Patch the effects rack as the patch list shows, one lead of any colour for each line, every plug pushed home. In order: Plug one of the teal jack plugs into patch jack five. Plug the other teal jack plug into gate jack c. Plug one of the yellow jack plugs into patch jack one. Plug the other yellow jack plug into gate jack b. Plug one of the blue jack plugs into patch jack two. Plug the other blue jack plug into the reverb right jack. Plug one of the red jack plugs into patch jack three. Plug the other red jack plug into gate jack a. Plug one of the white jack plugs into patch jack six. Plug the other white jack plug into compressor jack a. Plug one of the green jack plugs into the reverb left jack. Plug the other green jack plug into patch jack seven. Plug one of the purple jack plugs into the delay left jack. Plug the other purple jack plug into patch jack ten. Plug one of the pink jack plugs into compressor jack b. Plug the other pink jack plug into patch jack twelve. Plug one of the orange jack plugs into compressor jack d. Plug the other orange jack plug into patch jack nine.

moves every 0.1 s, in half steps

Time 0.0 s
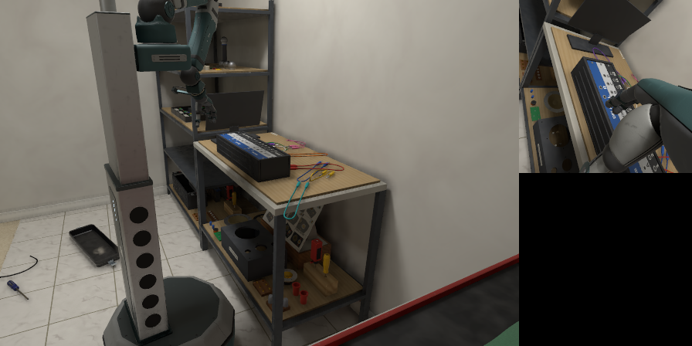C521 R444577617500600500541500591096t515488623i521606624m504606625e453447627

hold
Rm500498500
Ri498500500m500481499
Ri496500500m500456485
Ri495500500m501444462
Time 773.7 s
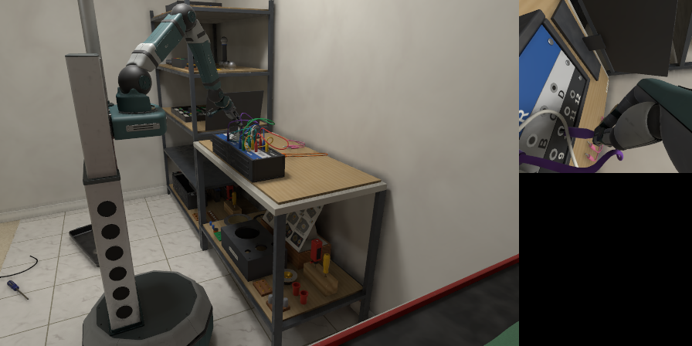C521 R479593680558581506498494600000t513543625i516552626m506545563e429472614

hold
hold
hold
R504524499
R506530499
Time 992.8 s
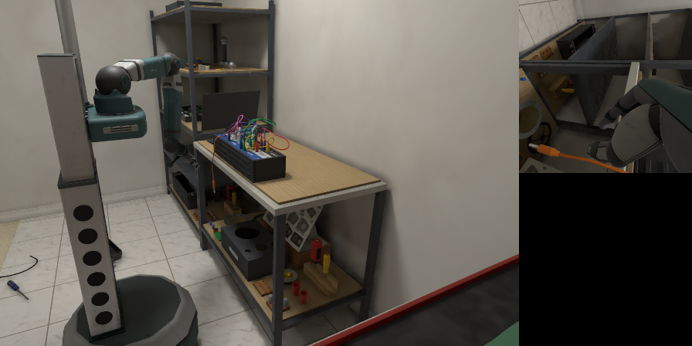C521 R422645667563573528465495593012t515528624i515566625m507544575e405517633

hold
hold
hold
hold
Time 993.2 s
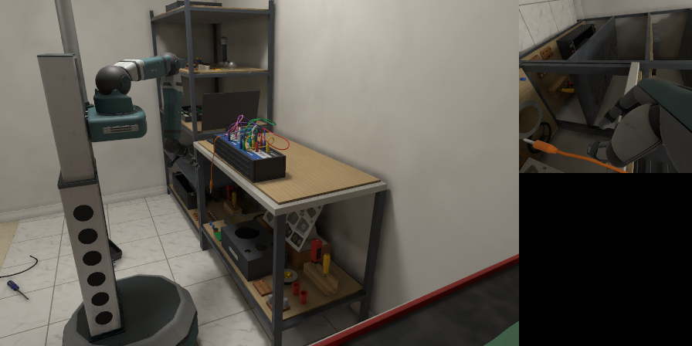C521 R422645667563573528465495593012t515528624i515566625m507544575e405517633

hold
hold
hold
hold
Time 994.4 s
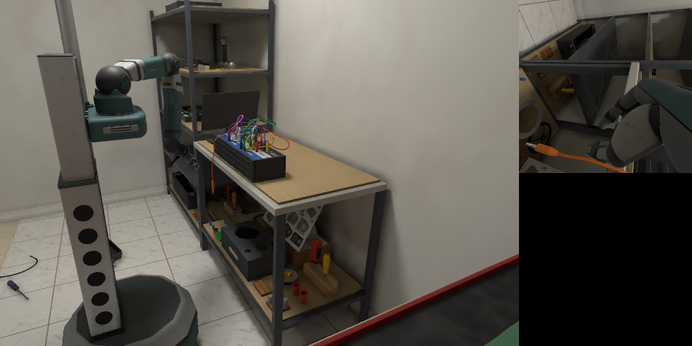C521 R422645667563573528465495593012t515528624i515566625m507544575e405517633

hold
hold
hold
hold
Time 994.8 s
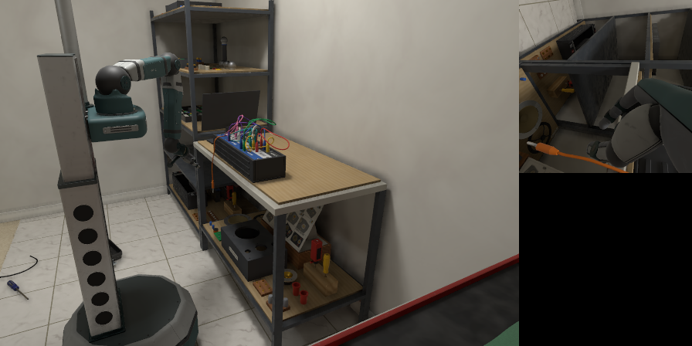C521 R422645667563573528465495593012t515528624i515566625m507544575e405517633

hold
hold
hold
hold
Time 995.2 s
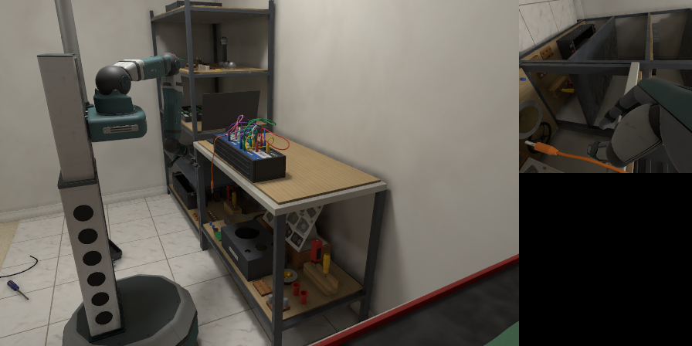C521 R422645667563573528465495593012t515528624i515566625m507544575e405517633

hold
hold
hold
hold
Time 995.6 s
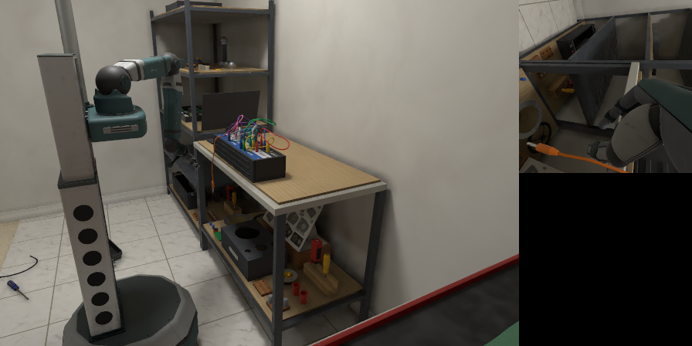C521 R422645667563573528465495593012t515528624i515566625m507544575e405517633

hold
hold
R509520504496502501500
R516542510493502503500
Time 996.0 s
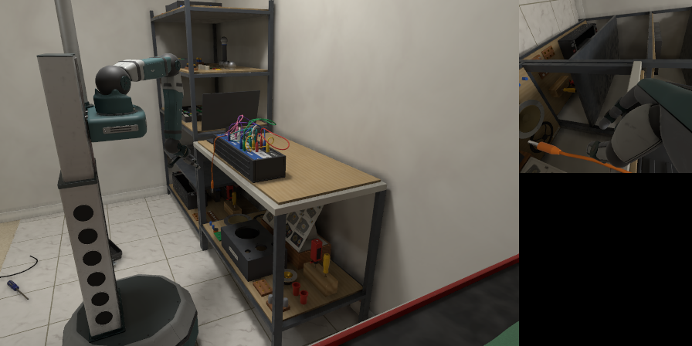C521 R423648668563574526465496594012t515528624i515566625m507544575e405518633

R522554511491502502500
R522554511491502502500
R520552511491502502500
R520552513491502502500
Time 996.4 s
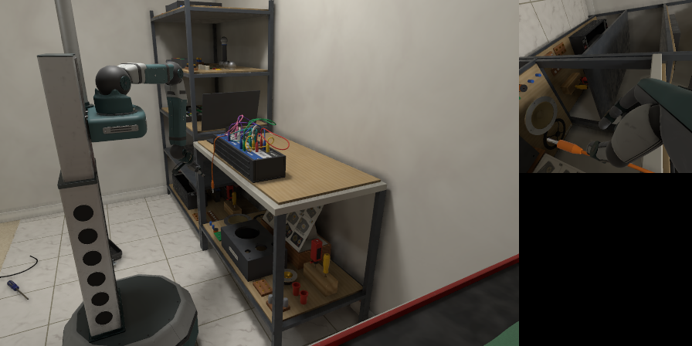C521 R428659670562576521467501594012t515528624i515566626m507544575e407527633

R520552513491502502500
R518548510491502502500
R511530506495502503500
hold
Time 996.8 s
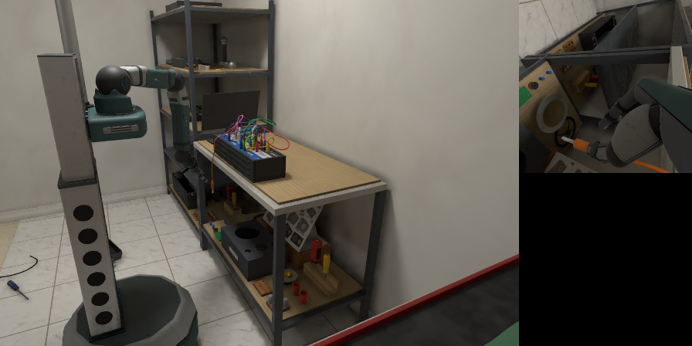C521 R431667672561578516468505595012t515528624i515566626m507544575e409534632

R500500500
hold
R502502500
R512510501504504501500
R524518503508510502500
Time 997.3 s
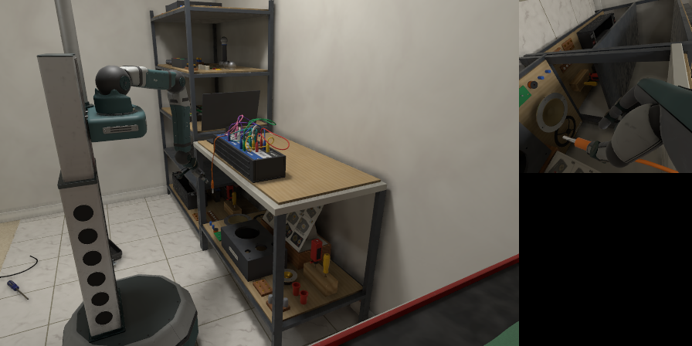C521 R433668672561578516470504595012t515528624i515566625m507544575e409535632

R528520504507510504500
R528518504505508503500
R524516503502506500500
R520514502502504500500
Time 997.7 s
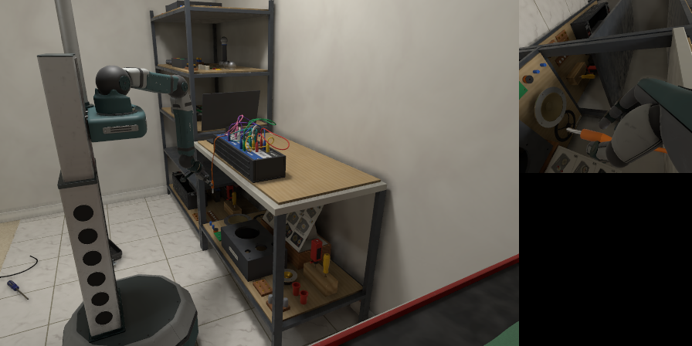C521 R438672673561578515476500597012t515528624i515566626m507544575e412540630

R514508503
hold
R500500500500500500500
hold
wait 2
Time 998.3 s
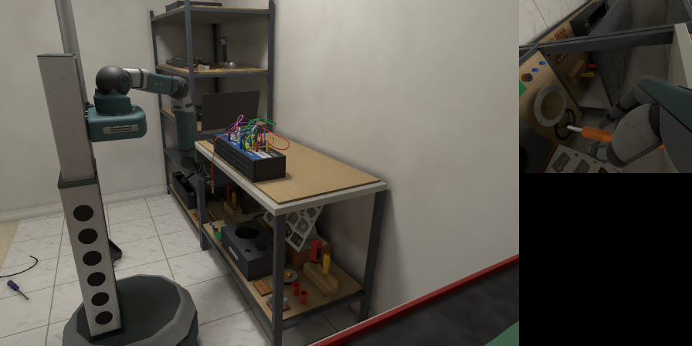C521 R439673673561578515476500597012t515528624i515566625m507544575e413542630

R504502501
R506504501
hold
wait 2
Rt500505500i500495500
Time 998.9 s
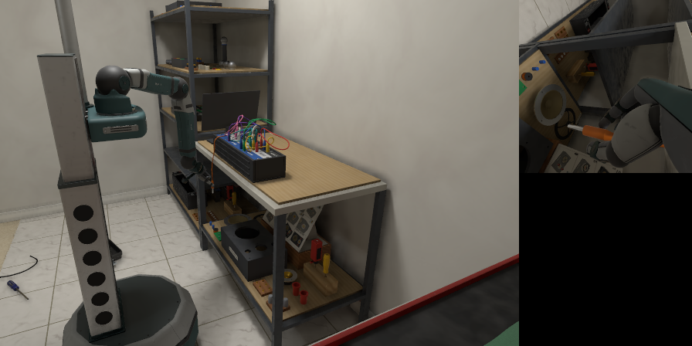C521 R440673673561578515477500597012t515528624i515566625m507544575e413542629

hold
Rt500505500i500494500
Rt500504500i500494500
Rt500504500i501494500
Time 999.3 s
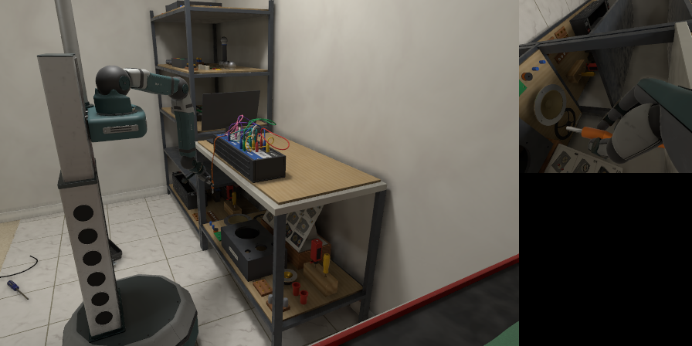C521 R440673673561578515477500597004t515533624i515560626m507544575e413542629

Rt500501500i500498500
Rt501509497i501491496m500500498
Rt502518493i503483492m500500497
Rt503523491i504478490
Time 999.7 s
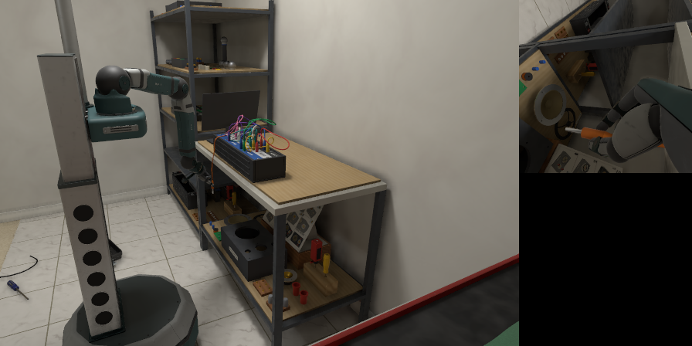C521 R440673673561578515477500597002t515534624i516558625m507544574e413542629

Rm500500497
Rm500500497
Rm500500497
Rt505522492m500500497
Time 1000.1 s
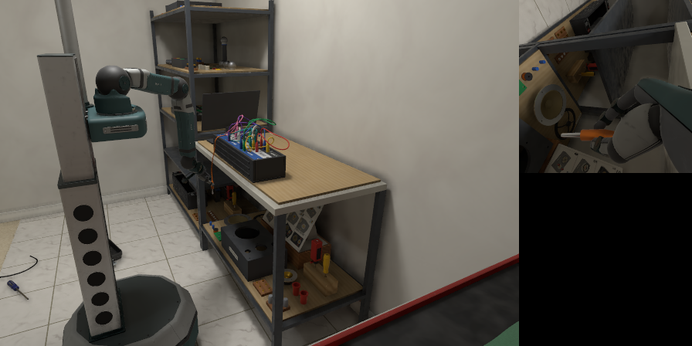C521 R440673673561578515477500597000t513535624i520556625m507544570e413542629

hold
Rt507522492m500500497
R490492498
R475480492502496500500t508522491m500500497
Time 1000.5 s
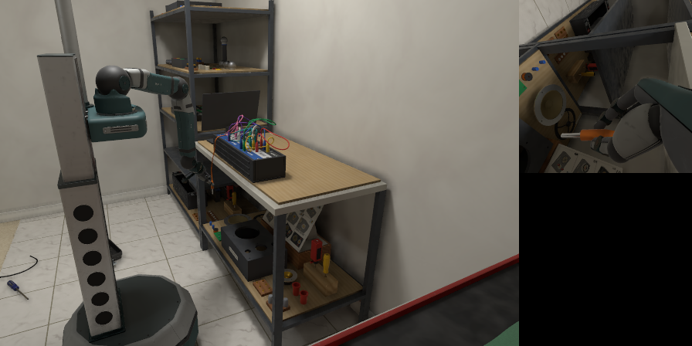C521 R439673673561578515476500597000t513535624i520557625m507544566e413542630

R461468491504494501500
R455464490506494499500t508522491i500479490m500501497
R463470492
R482484496502498500500
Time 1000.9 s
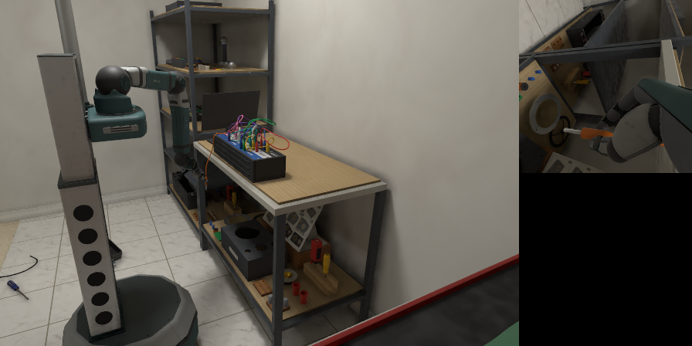C521 R431666671560577520473497596001t516535624i516557625m507545563e409536632

Ri504481492
R500500500
hold
Ri498478489
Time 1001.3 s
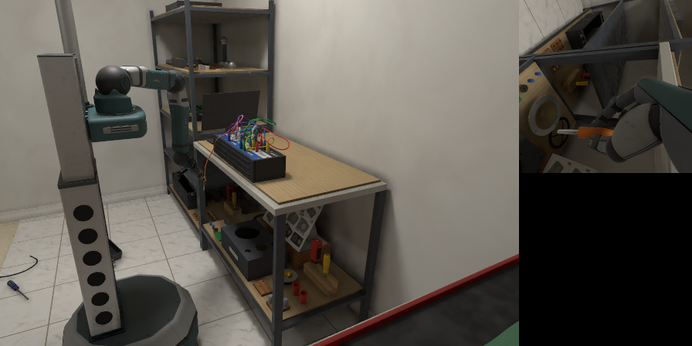C521 R430666671560578520473497596000t517536624i525556625m507545563e409535632

hold
hold
Rt507522491i504480491
R500500500
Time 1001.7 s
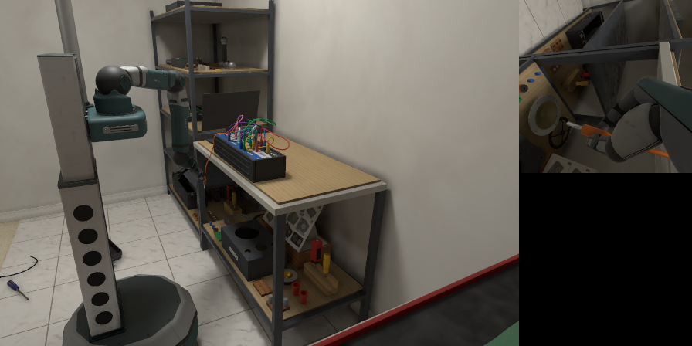C521 R430666671560578520473497596001t519535624i516557625m507545563e409535632

Rt502522491i504480492
hold
Rt500522491i499478490
Rt503521491i494476488
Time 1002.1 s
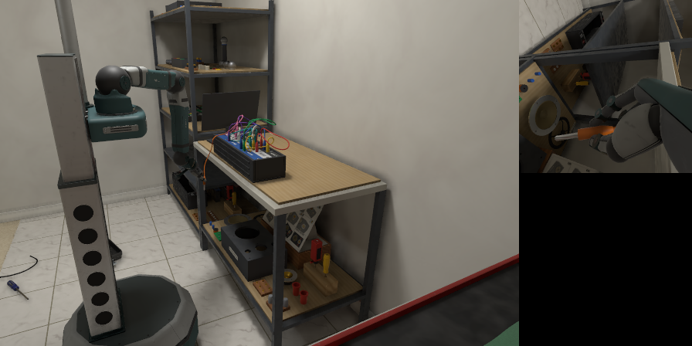C521 R430666671560578520473497596000t515537623i526556625m507545563e409535632

Rt507520492
Rt509520492i500477490
Ri503479491
hold
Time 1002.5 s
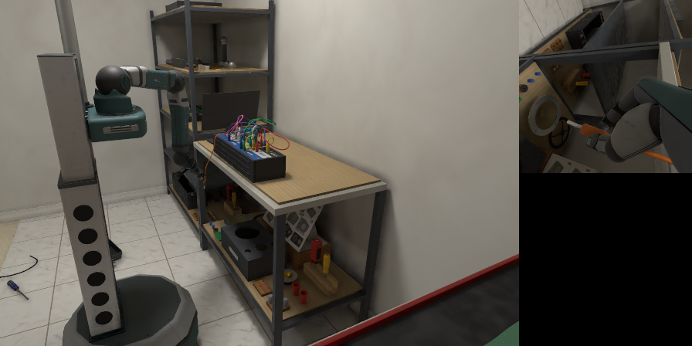C521 R430666671560578520473497596001t521535624i516557625m507545563e409535632

Rt501522491i504481491
hold
Rt498521491i504480491
Rt498521492i499477490
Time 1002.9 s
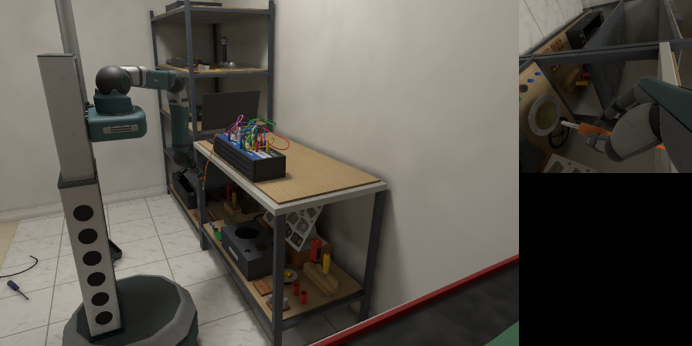C521 R430666671560578520473497596001t520535624i522558626m507545563e409535632

hold
hold
Rt504521492i500477489
hold
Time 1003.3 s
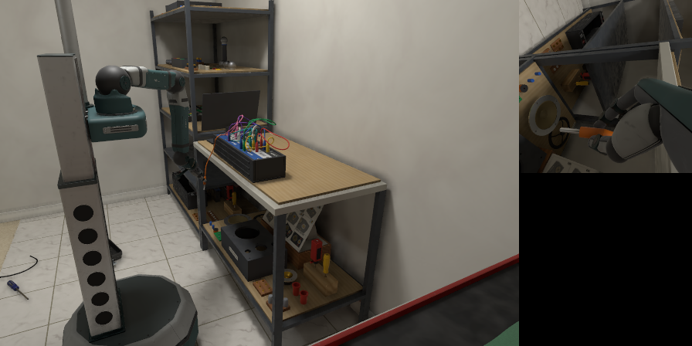C521 R430666671560578520473497596001t517535624i519557626m507545563e409535632

hold
Ri504480491
hold
hold
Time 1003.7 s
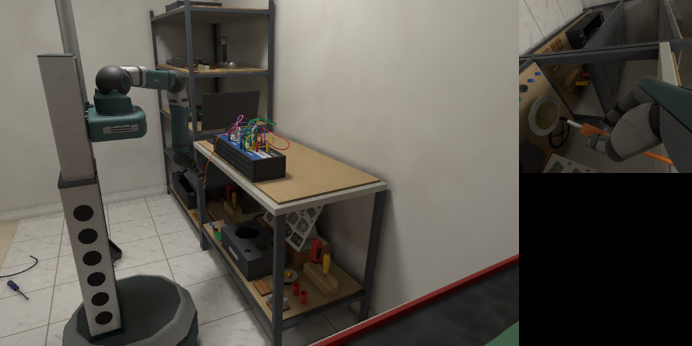C521 R430666671560578520473497596001t520535624i516557625m507545563e409535632

hold
Rt500522491
hold
hold
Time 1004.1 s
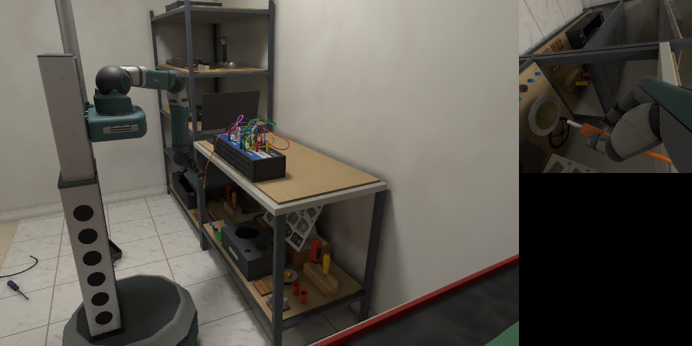C521 R430666671560578520473497596001t520535624i516557625m507545563e409535632

hold
R494474509502498498500
R488446518505496497500t500522491i504479491
R485428523505494497500
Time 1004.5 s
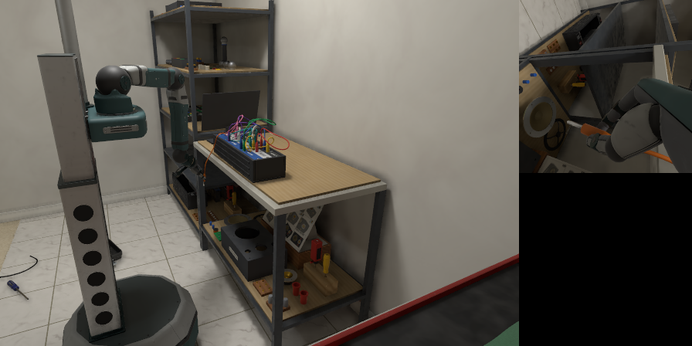C521 R429661673560577522471495596001t519535624i516557625m507545563e408531633

R486428526505494497500
R486426528505494497500t499521492
R484424527507494497500
R484418527507494495500
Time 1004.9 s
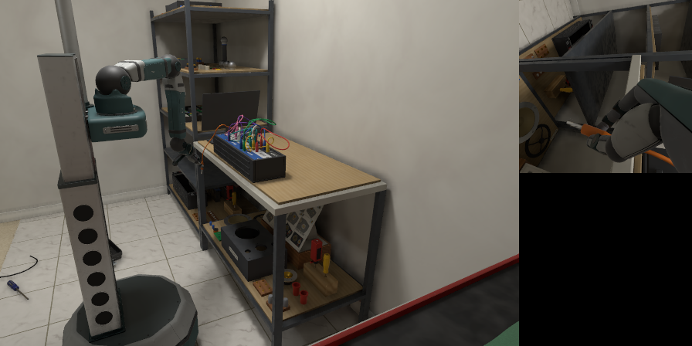C521 R426648678561575526467493594001t519535624i516557625m507545563e405518633

R486416528507494495500
R488414528507494497500
R490410528505496497500
R492406529505496497500
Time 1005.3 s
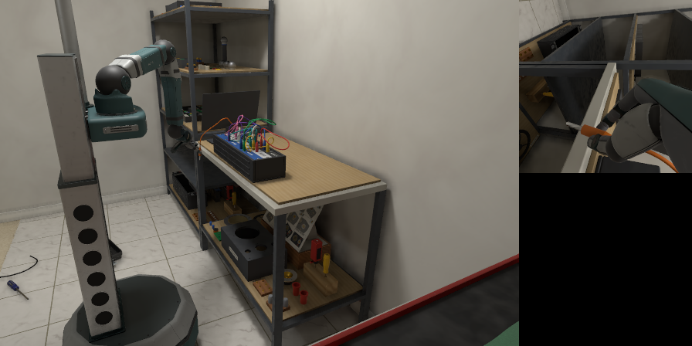C521 R423628685561572533463489592001t518535624i516557625m507545563e401502631

R496404528505496497500t499522491
R500404529504498499500
R504402528504500499500
R507400526504500499500
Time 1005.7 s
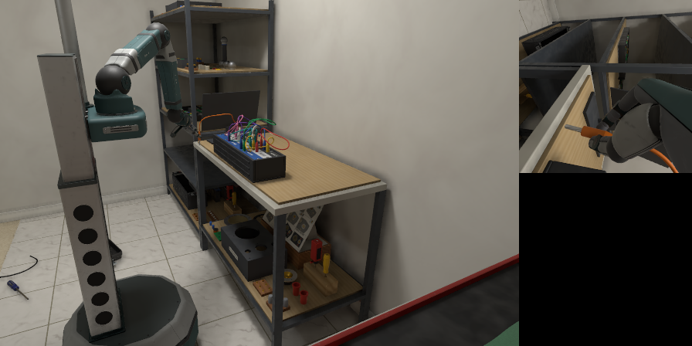C521 R423608691562570536461487591001t516535624i516557625m507545563e398486625

R509402526
R511400527502500498500
R511400527503500497500
R512400527
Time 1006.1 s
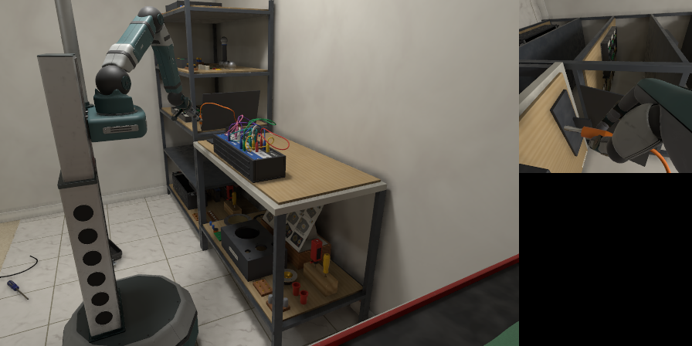C521 R424587696562568538461486591001t515535624i516558625m507545563e395473615

R514402528502500498500
R520406531502502498500
R524408532
R528412533502504500500
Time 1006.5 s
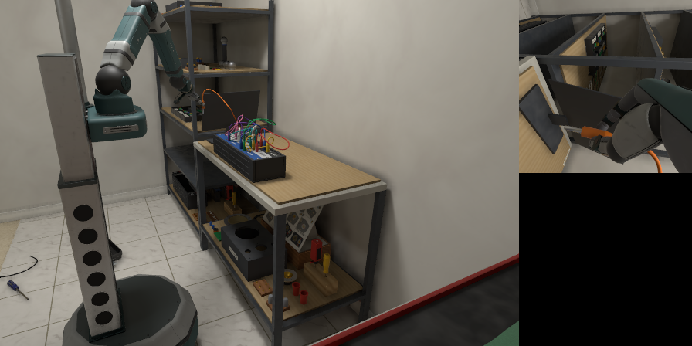C521 R428568702563567538461485591001t515535624i516558625m507545563e392463606

R528416533
R528418533500502500500
R527426528500502500500
R519452518
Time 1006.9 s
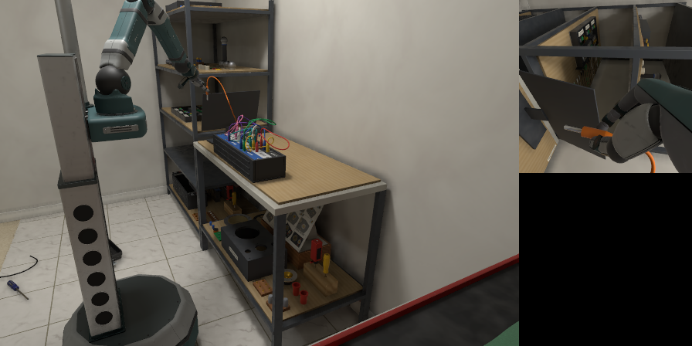C521 R433553708564567537463484592001t515535624i516558625m507545563e392459601

hold
hold
R500500498
hold
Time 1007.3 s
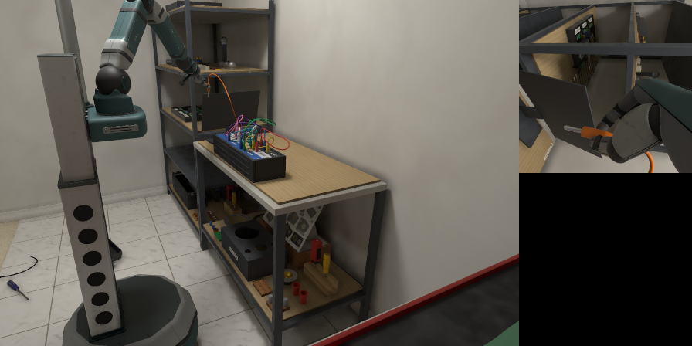C521 R434549710564567537464484592001t515535624i516558625m507545563e392459600

hold
R509474504496500499500
R516446510493500496500
R520428511491498496500t503521491i504478490
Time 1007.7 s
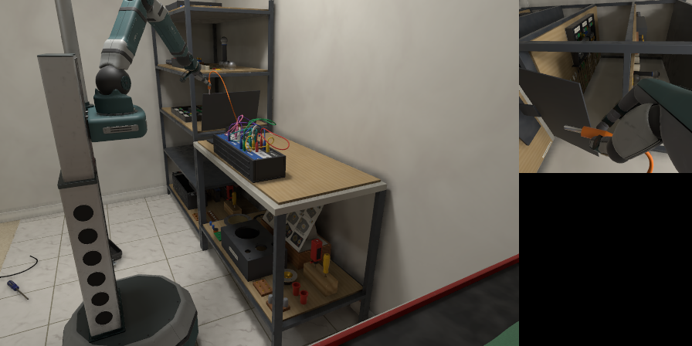C521 R436544711565567535463487592001t515535624i516558625m507545563e392458598

R518430510490498498500
R518426510490500498500
R517426508492500498500
R511422505494500499500
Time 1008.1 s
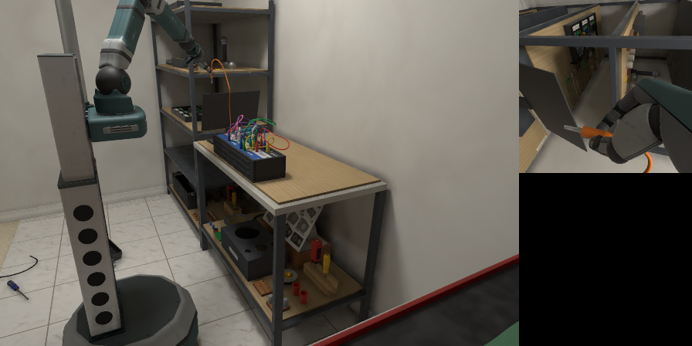C521 R439531713565569532463493592001t515535624i516557625m507545563e391455595

R506422501497498497500
R498422498
R493424494
R483430486500498500500
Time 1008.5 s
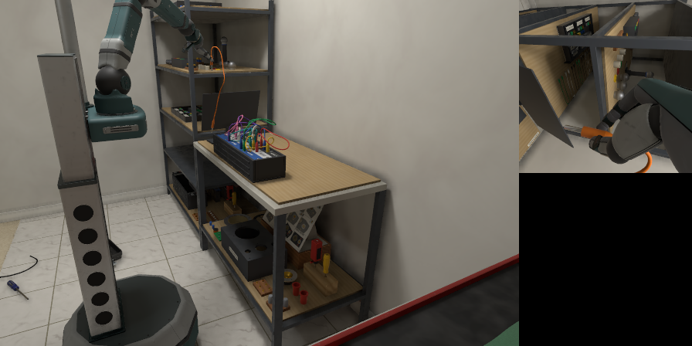C521 R440513712566568531462495592001t515535624i516557625m507545563e389453590

R472438478
R459454464500496500500
R448470456500494500500
R443484451498494500500
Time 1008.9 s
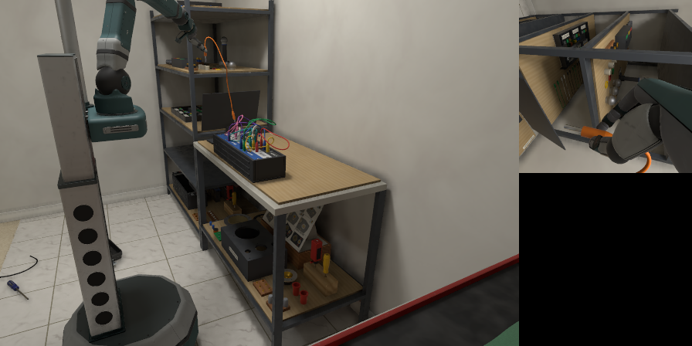C521 R432503706565568533459495591001t515535624i516557625m507545563e385448581

R442492448498494502500
R443496444498494502500
R448496439496494501500
R455496435491494502500
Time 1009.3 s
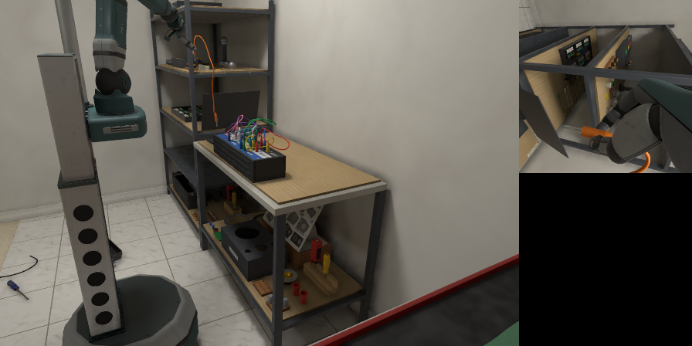C521 R422502696563569535455496589001t515535624i516557625m507545563e380445569

R462498430487496503500
R471502426485498505500
R477502425483500504500
R484504425480502506500
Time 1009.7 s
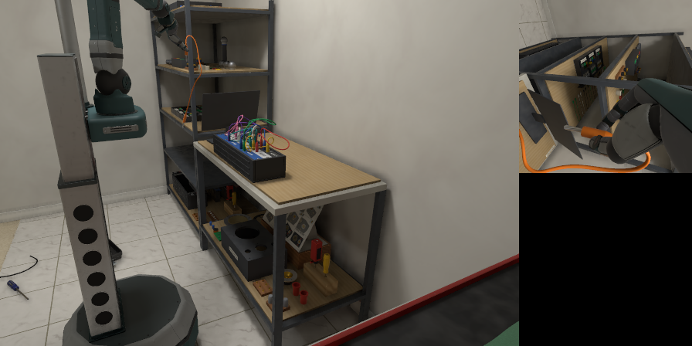C521 R414502682561573531453502588001t515535624i516557625m507545563e376443556

R488504426480502506500
R491504426480504506500
R492504433480504506500
R495502456487502503500
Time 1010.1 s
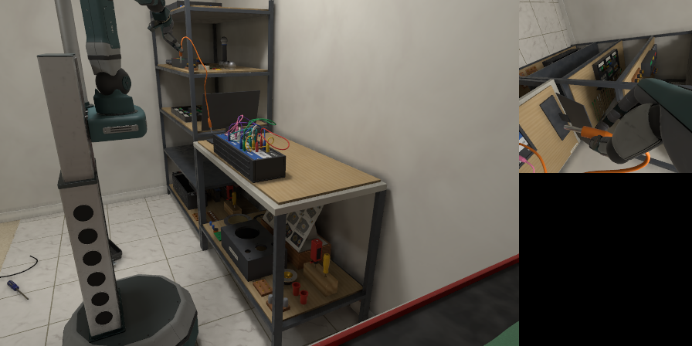C521 R411503664558579519454513588001t515535624i516557625m507545563e374444546

hold
hold
hold
hold
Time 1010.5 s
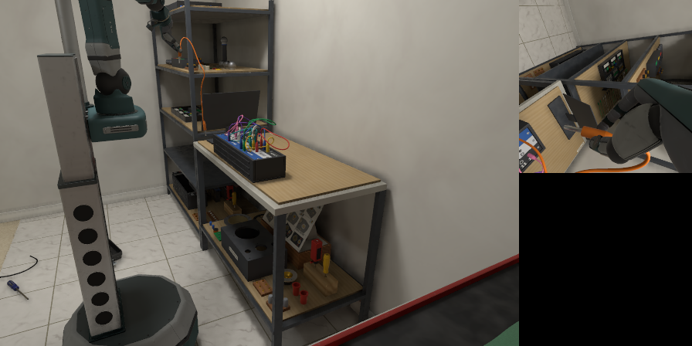C521 R411504662558580517454515587001t515535624i516557625m507545563e373444545

hold
hold
hold
hold
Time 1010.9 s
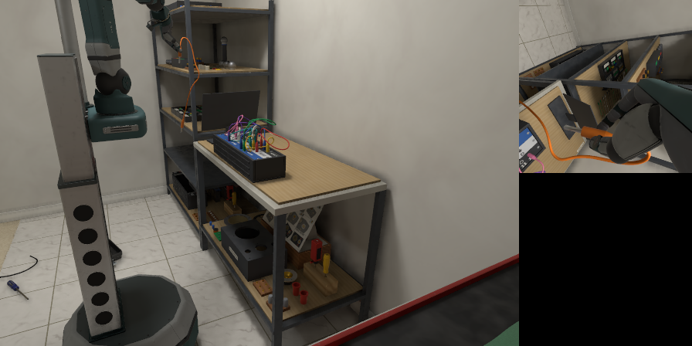C521 R411503662558580517454515587001t515535624i516557625m507545563e373444545

hold
hold
hold
hold
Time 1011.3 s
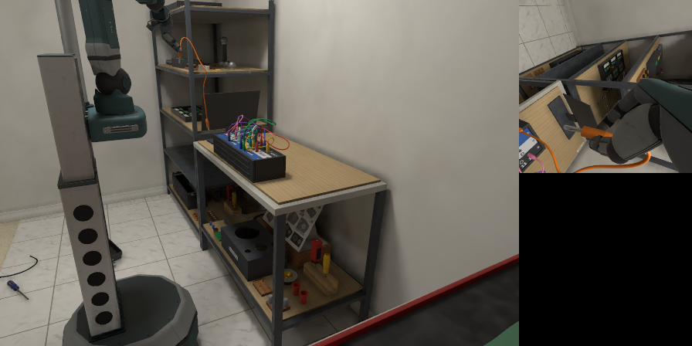C521 R411503662558580517454515587001t515535624i516557625m507545563e373444545

hold
hold
hold
hold
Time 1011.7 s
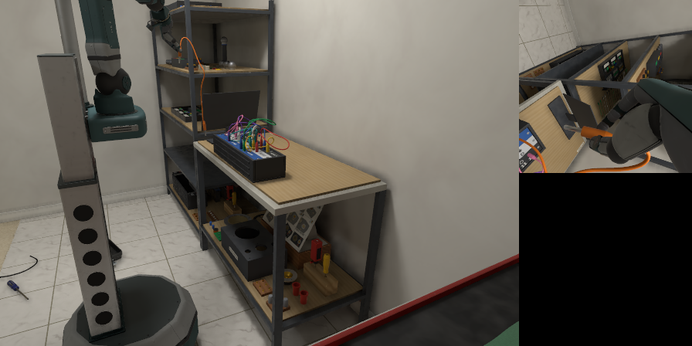C521 R411503662558580517454515587001t515535624i516557625m507545563e373444545

hold
hold
hold
hold
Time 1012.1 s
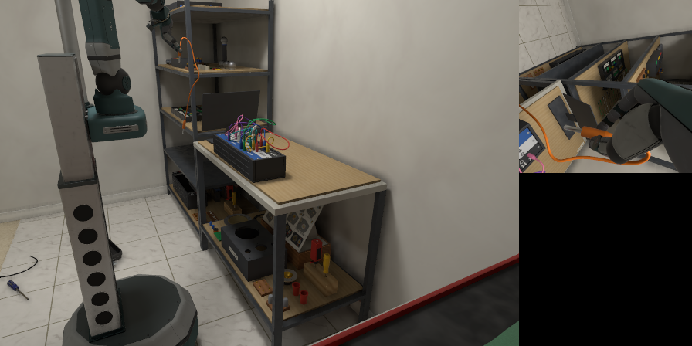C521 R411503662558580517454515587001t515535624i516557625m507545563e373444545

hold
hold
hold
hold
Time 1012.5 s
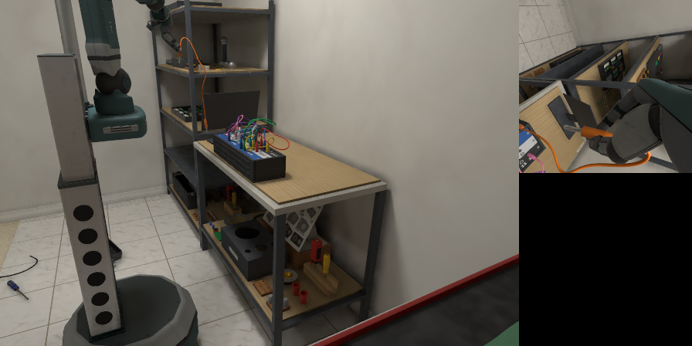C521 R411503662558580517454515587001t515535624i516557625m507545563e373444545

hold
hold
hold
hold
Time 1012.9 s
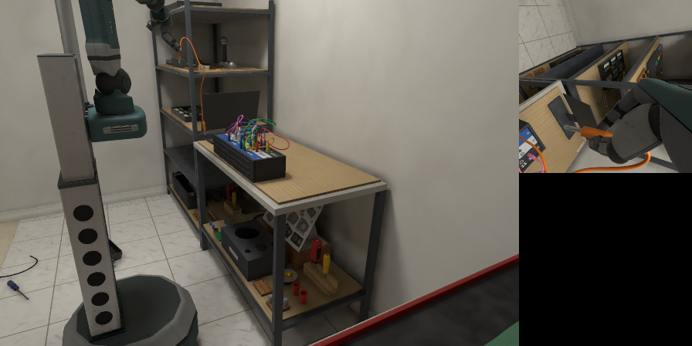C521 R411503662558580517454515587001t515535624i516557625m507545563e373444545

hold
hold
hold
hold
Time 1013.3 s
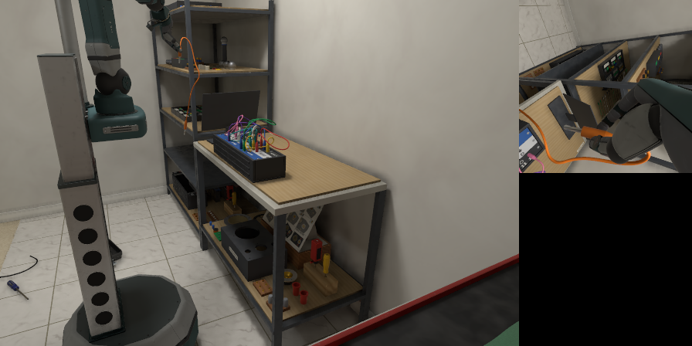C521 R411503662558580517454515587001t515535624i516557625m507545563e373444545

hold
hold
hold
hold
